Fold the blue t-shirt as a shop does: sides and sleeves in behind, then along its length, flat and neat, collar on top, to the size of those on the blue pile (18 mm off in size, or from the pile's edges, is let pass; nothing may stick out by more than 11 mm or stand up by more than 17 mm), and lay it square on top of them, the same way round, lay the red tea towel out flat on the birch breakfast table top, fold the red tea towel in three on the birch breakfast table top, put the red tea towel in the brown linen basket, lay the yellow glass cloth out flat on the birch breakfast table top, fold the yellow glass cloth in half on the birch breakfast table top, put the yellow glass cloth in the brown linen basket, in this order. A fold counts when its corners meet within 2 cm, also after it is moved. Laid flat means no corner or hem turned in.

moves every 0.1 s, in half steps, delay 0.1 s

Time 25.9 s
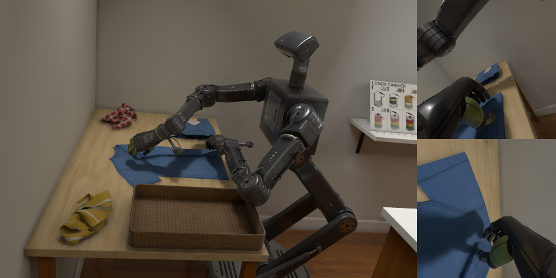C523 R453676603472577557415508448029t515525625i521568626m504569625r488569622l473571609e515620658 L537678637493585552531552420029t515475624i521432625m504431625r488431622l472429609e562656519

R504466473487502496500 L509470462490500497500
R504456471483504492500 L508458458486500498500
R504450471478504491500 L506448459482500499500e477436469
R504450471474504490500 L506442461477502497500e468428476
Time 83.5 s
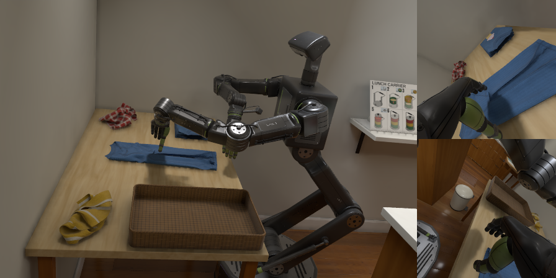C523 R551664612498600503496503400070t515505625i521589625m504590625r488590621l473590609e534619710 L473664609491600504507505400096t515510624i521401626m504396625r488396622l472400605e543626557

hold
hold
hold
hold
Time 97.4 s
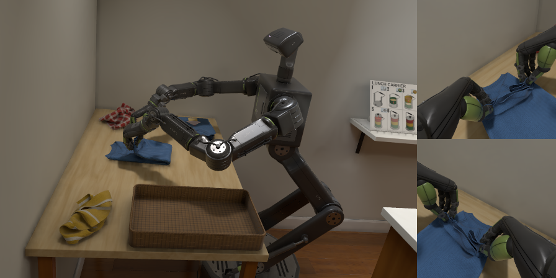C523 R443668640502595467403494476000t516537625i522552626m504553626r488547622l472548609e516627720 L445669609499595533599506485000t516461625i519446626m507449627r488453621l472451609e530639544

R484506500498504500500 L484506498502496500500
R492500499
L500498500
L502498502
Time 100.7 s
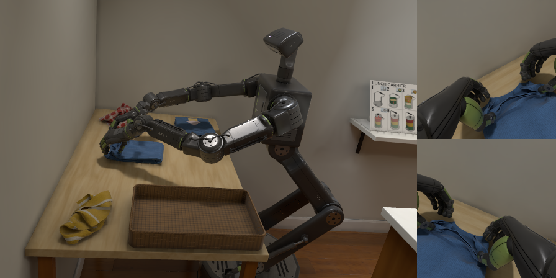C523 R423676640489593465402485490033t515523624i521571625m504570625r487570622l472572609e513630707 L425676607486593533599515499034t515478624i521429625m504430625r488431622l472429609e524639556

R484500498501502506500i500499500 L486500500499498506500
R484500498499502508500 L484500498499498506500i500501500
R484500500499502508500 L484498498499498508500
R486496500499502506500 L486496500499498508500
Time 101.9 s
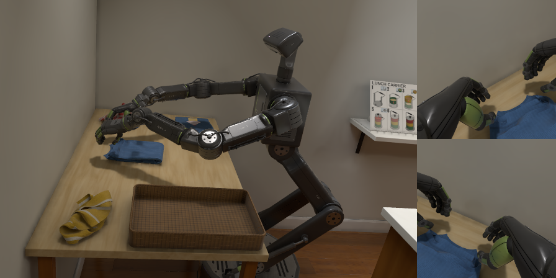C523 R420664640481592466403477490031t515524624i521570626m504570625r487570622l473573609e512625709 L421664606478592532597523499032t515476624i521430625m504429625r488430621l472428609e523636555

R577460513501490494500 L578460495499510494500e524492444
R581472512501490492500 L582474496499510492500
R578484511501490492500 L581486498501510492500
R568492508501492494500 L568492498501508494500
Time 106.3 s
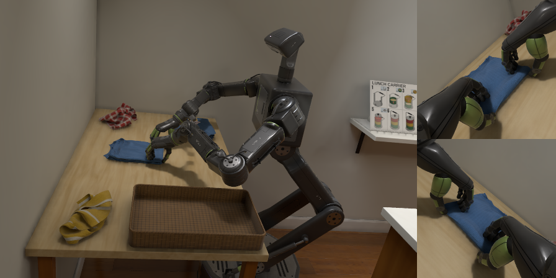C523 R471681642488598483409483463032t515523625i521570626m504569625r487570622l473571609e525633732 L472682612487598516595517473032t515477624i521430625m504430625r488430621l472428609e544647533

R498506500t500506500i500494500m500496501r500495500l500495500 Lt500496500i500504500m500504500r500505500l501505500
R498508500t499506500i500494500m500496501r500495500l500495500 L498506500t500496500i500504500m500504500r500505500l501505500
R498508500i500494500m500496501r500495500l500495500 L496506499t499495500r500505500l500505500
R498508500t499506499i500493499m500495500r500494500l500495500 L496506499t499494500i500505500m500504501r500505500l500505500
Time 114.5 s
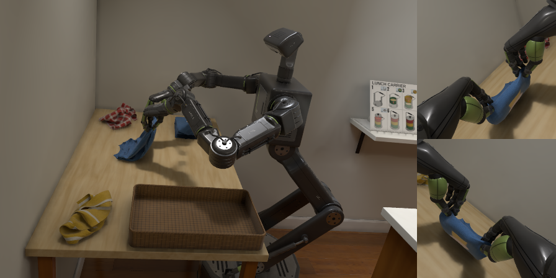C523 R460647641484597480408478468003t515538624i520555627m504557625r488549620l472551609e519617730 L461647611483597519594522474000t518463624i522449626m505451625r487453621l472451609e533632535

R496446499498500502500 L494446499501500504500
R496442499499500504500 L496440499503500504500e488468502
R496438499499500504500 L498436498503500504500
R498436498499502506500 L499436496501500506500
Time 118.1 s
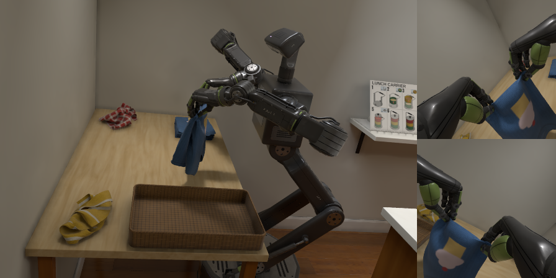C523 R513610592458589483410457497003t514539624i520556627m504558625r488549620l472551609e526560671 L506610563470589535579543457000t518463624i522448626m505451625r487453621l472451609e604597503

hold
hold
R501498504 L499498504
hold
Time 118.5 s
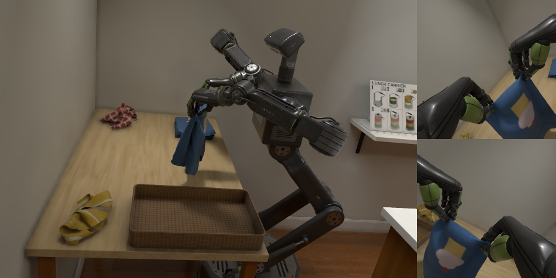C523 R513610593458589483410457497003t514539624i520556627m504558625r488549620l472551609e526560671 L506610563471589535580543457000t518463624i522448626m505451625r487453621l472451609e604597503

hold
L501496504
hold
hold
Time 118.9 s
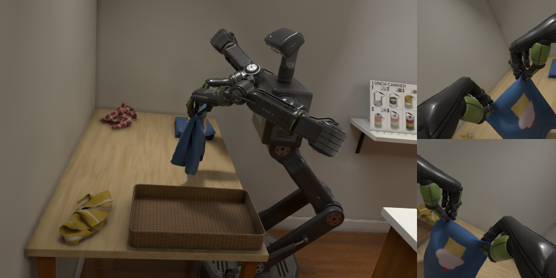C523 R513610593458589482410457497003t514539624i520556627m504558625r488549620l472551609e526560671 L506610563471589535580543457000t518463624i522448626m505451625r487453621l472451609e604597503

hold
hold
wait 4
B500501496
B499502488
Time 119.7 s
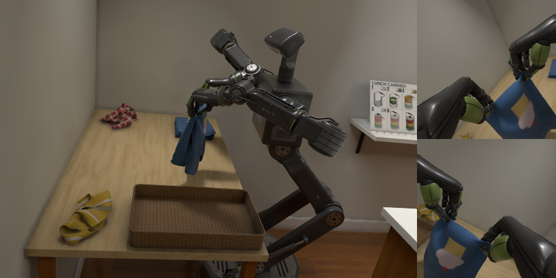C523 R513610593458589483410457497003t514539624i520556627m504558625r488549620l472551609e526560671 L506610563471589535580543457000t518463624i522448626m505451625r487453621l472451609e604597502

B498503478
B497504470
B497505462
B496506455
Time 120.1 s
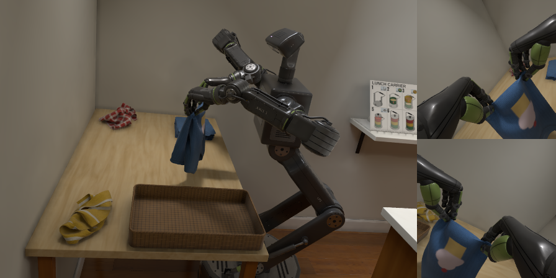C523 R512610597457589485410457502003t514539624i520555627m504558625r488549620l472551609e529560674 L503610568473589537577543453000t518463624i522448626m505451625r487453621l472451609e597597501

B496507447
B495508440
B495509434
B494510430
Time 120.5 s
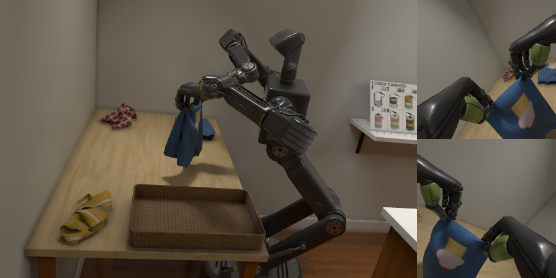C523 R509610606456589491411457514003t514539624i520555627m504558625r488549620l472551609e538560681 L497610579478589540570543443000t518463624i522448626m505451625r487453621l472451609e578597501

B494511426
Lt501470486 B494511422
B494511419
B493511417
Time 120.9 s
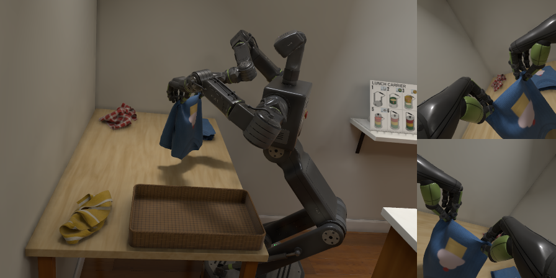C523 R507609624455589502417457535003t513539624i520555627m504558625r488549620l472551609e552560689 L489610600488589544554543428000t518462624i522448626m505452625r487453621l472451609e552597504

B493512416
L502498502500500502500 B493512417
B494512418
B494511421
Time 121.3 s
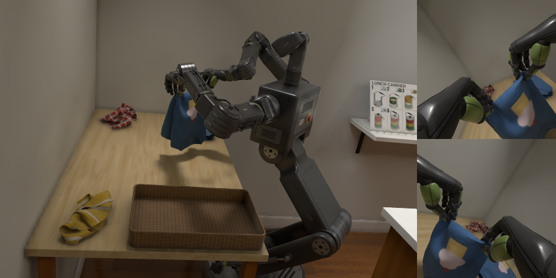C523 R510609640456589511426457552003t512539624i520555627m504558625r488549620l472551609e570560695 L486610621498589546537543418000t518462624i522448626m505452625r487453621l472451609e523597515

B494510424
Rt507531486 B494510427
B495510432
B495509437
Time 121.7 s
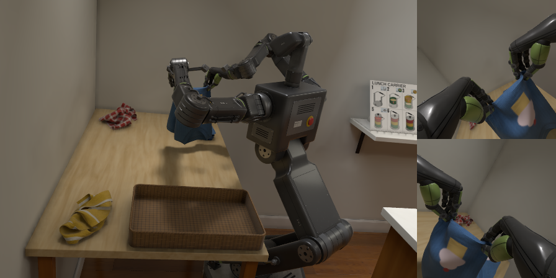C523 R517610658461589522442457569002t512539624i520555627m504559625r488549620l472551609e587560696 L489610646509589545515544411000t518462624i522448626m505452625r487453621l472451609e501597531

B495507444
Rm501490496 B496507451
R504498501 B497506458
B497505466
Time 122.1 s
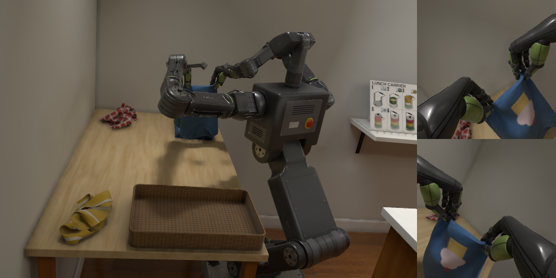C523 R524610669465589529455457578002t511540624i520555627m504559626r488549620l472551609e599560694 L494610661517589543499544410000t518462624i522448626m505452625r487453621l472451609e486597546

Rt507530485l501499500 L502498502 B497503474
B498502483
B500501492
hold
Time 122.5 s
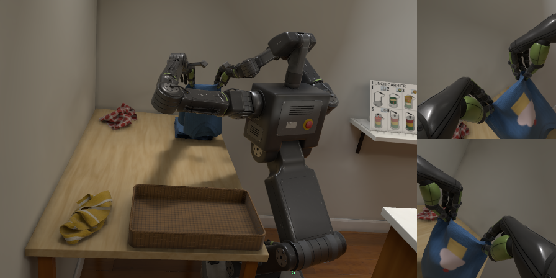C523 R528610673467589532461457582002t511540624i520555627m504559626r488549620l472550609e605560692 L498610668520589541492544410000t518462624i522448626m505452625r487453621l472451609e480597555

hold
hold
hold
hold
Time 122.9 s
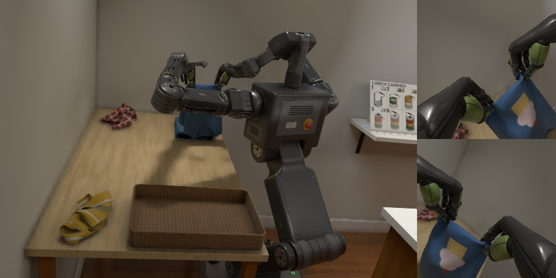C523 R528610674468589532462457582002t511540624i520555627m504559626r488549620l473550609e605560692 L498610669520589541491544410000t518462624i522448626m505452625r487453621l472451609e480597555

hold
hold
hold
hold
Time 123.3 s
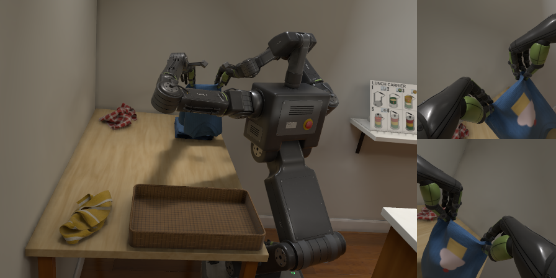C523 R528610674468589532462457582002t511540624i520555627m504559626r488549620l473550609e605560692 L498610669520589541491544410000t518462624i522448626m505452625r487453621l472451609e480597555

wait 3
R504504501500502502500 L502502502
R504510501498504502500 L502506502498498498500
R503518504496506503500 L501510504498494498500
R503522506496508503500 L501514506498492498500
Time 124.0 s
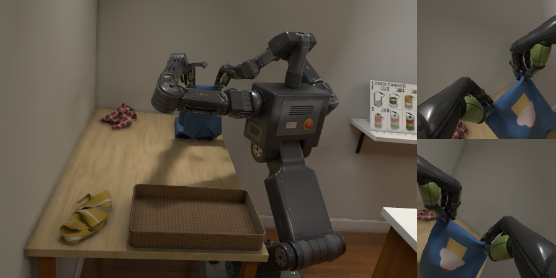C523 R528611674467589532464457582002t511540624i520555627m504559626r488549620l473550609e605560692 L498611669521589541492543410000t518462624i522448626m505452625r487453621l472451609e480597555

R503528510496508501500 L501518510497492496500
R504532514494508501500 L500520514495492497500
R503532520494508503500 L499522518495492497500
R501532522494508503500 L499522522495492497500
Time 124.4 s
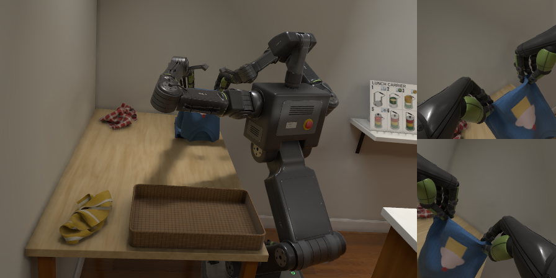C523 R528617676468590531469459586002t511540624i520555627m504559626r488549620l473550609e602563693 L498615671520589540498541409000t518462624i522448626m505452625r487453621l472451609e479597556

R500528526494506503500 L498522527495494497500
R500524530494504503500 L496520531495496497500
R499520533496504501500e504530526 L497516535495496497500
R499518535496502501500e505544534 L497516535
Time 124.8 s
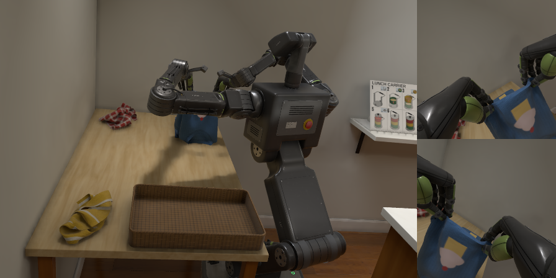C523 R528624682467590528474463589002t511540624i520554627m504559626r488549620l473550609e603567696 L497621677522590537504537407000t518462624i522448626m505452625r487453621l472451609e475603563

R499516535496500501500e507550535 L497514535498498500500
R499512535496500501500e511546533 L499512536496500501500
R499512535498500498500e512532525 L499510536496500501500
R499510536498500498500 L497510535496500501500
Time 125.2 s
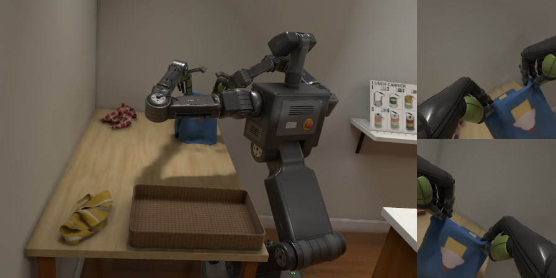C523 R527627689468591526474465590002t511540624i520554627m504559626r488549620l473550609e605577704 L496624684522591535505535407000t518462624i522448626m505452625r487453621l472451609e471613574

R499510535496500499500 L497510535496500501500
R501508532 L499506533496502501500
R500504528498498500500 L500504528
R501502522498498500500 L499502522498500502500
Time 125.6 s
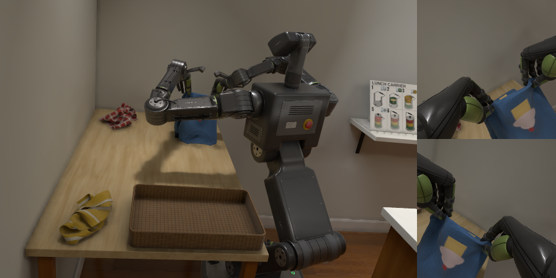C523 R526630697469592524474468591002t511540624i520554627m504559626r488549620l473550609e608580707 L495627692522592532504532405000t518462624i522448626m505452625r487453621l472451609e470620585

R502502516 L500500516
R501500510 L499498510
L503498506500500500500
L502498502
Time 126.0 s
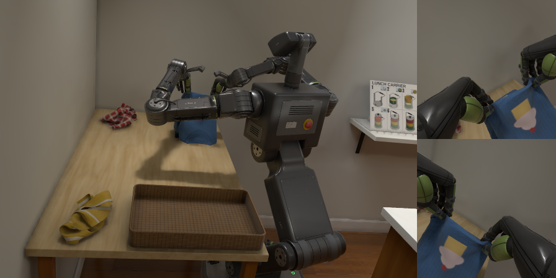C523 R526631700469592523473469591002t511540624i520554627m504559626r488549620l473550609e610581709 L494628695522592532504531405000t518462624i522448626m505452625r487453621l472451609e470622590

hold
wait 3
L504496497
L501496496
hold
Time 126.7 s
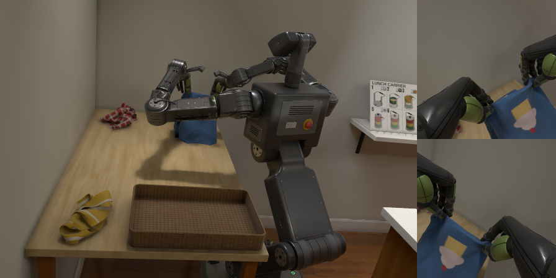C523 R526631700469592523473469591002t511540624i520554627m504559626r488549620l473550609e610581709 L494628696522592531504531405000t518462624i522448626m505452625r487453621l472451609e470623590

hold
hold
R503500504498500500500 L503500504
R503504510 L501502510498500500500
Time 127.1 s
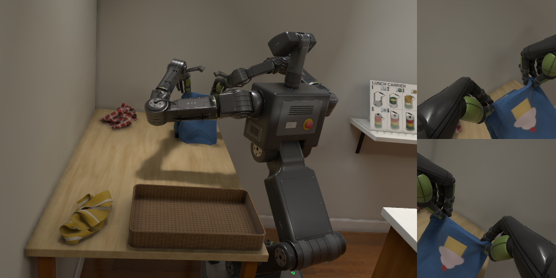C523 R525631700469592523473468591002t511540624i520554627m504559626r488549620l473550609e610581709 L494628695522592531504531405000t518462624i522448626m505452625r487453621l472451609e470622590

R503508518496500499500 L501506518496502501500
R501510522496498499500 L500510524496502499500
R500514528496498499500 L498514531496500499500
R499516533494498499500 L497516533494500501500
